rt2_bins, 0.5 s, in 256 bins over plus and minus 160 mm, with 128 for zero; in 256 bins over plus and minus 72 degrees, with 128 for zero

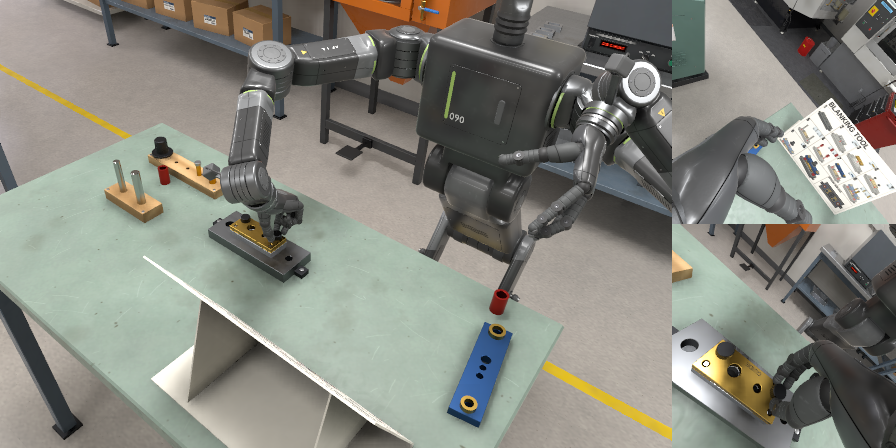R 444 -241 70, 0 0 -100, -99 -10 0, 18, tips 15 29 125, 25 61 126, 6 63 125, -10 40 66, -21 39 60. L 405 215 370, 57 -68 -47, -55 -73 40, 96, tips 15 12 123, 21 -106 124, 4 -106 125, -13 -107 122, -28 -104 102. Base. Camera 1087 369 816, -63 -45 -63, -61 79 5

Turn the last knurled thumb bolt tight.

0 128 128 127 128 128 50 254 129 139 125 127 125 126 128 122 126 128 128 124 129 129 124 128 128 128 128 128 128 0 128 128 128 128 128 128 128 128 128 128 128 128 128 128 128 128 128 128
